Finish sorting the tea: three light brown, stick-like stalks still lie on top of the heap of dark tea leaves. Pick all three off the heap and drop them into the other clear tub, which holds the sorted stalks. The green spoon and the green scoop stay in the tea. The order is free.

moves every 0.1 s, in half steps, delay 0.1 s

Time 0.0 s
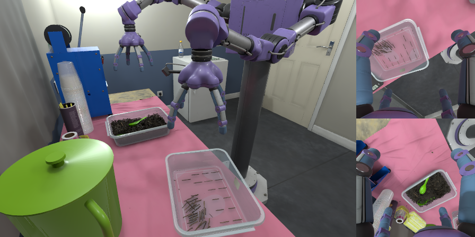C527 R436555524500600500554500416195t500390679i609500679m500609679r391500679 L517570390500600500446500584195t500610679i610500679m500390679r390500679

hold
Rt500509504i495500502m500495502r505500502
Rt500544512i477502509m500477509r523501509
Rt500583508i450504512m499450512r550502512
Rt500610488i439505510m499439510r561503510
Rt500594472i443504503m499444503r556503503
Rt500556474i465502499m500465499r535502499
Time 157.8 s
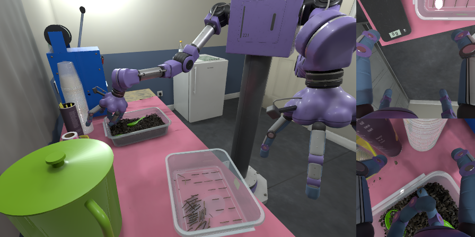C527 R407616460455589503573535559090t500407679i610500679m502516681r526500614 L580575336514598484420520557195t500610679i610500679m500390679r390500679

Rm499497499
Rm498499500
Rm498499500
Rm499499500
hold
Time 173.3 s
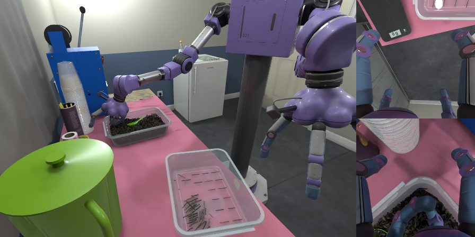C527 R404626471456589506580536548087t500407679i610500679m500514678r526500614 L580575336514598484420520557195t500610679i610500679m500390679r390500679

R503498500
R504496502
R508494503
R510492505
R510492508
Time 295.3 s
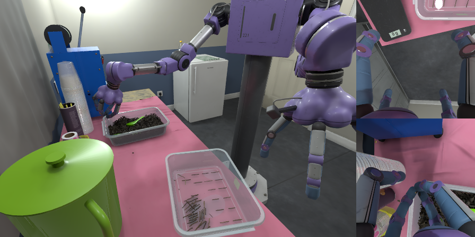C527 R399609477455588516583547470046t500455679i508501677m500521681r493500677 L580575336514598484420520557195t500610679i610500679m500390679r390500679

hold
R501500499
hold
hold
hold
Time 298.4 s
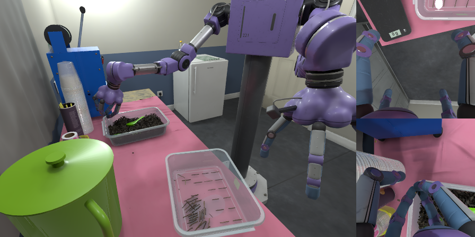C527 R399609477455588516583547470045t500455679i507499678m501520682r493500678 L580575336514598484420520557195t500610679i610500679m500390679r390500679

hold
hold
hold
hold
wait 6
R503500500
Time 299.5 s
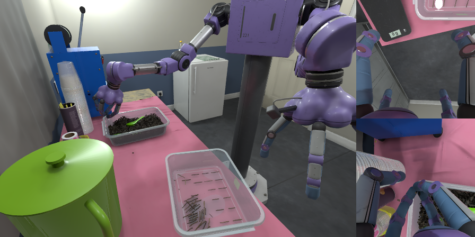C527 R399609477455588516583547470045t500455679i507498677m501520682r492500678 L580575336514598484420520557195t500610679i610500679m500390679r390500679

hold
hold
Ri502503500r500500499
hold
Ri502503500
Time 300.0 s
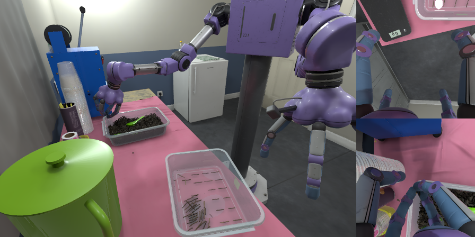C527 R400609477455588516583547470045t500455679i507499677m501520682r492500677 L580575336514598484420520557195t500610679i610500679m500390679r390500679

hold
R501500499i499501500
Ri498500500
Ri498499500
Ri497498499r501500500
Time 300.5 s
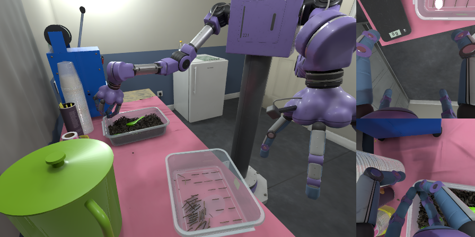C527 R400609477455588516583547470045t500455679i508501678m501520682r492500677 L580575336514598484420520557195t500610679i610500679m500390679r390500679

Ri497497499r502500500
hold
Ri500499499
Ri502501500
Ri502503500
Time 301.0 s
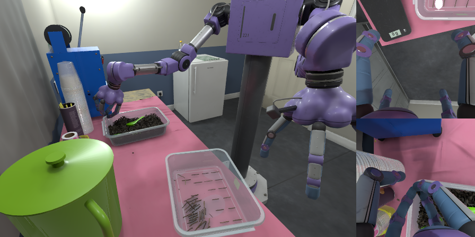C527 R400609477455588516583547470045t500455679i506498677m501520681r493500677 L580575336514598484420520557195t500610679i610500679m500390679r390500679

hold
Rm499497499r499500500
Ri499502500m499498500
Ri498502500
hold
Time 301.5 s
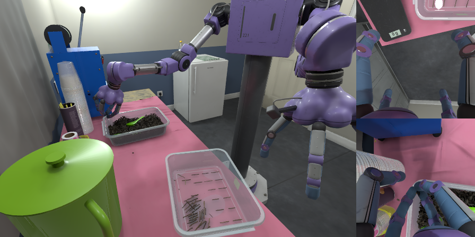C527 R400609477455588516583547470044t500455679i508501678m500519682r492500677 L580575336514598484420520557195t500610679i610500679m500390679r390500679

Ri498500499
Ri498499499r501501499
R500500500i500498499r502501499
hold
Ri502499500r503501499
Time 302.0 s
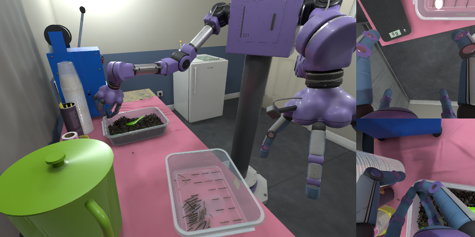C527 R400609477455588516583547470044t500455679i507499677m500519682r492500677 L580575336514598484420520557195t500610679i610500679m500390679r390500679

Rr502501499
hold
hold
hold
hold
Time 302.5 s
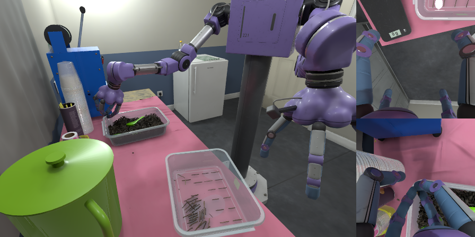C527 R400609477455588516583547470044t500455679i509499678m500519682r494500677 L580575336514598484420520557195t500610679i610500679m500390679r390500679

R501500499
hold
hold
R501500501
hold
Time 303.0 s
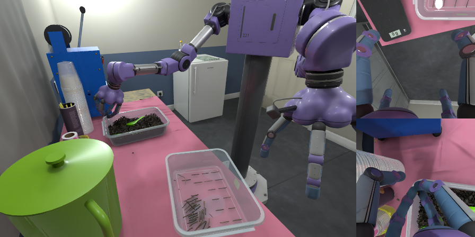C527 R400609477455588516583547470044t500455679i509499678m500519682r494500677 L580575336514598484420520557195t500610679i610500679m500390679r390500679

Ri498501500r498500501
R501500499r497499501
Rr497499502
Rr499500501
Rr501500500
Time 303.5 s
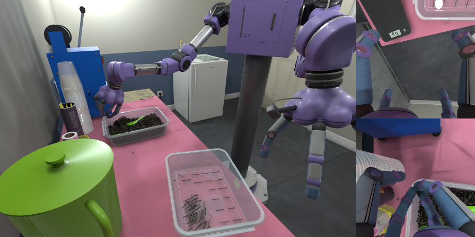C527 R401609477455588516583547470044t500455679i508499678m500519682r491500678 L580575336514598484420520557195t500610679i610500679m500390679r390500679

Rm499498500
hold
hold
Ri500501500
Ri501502500m502495498r501501499
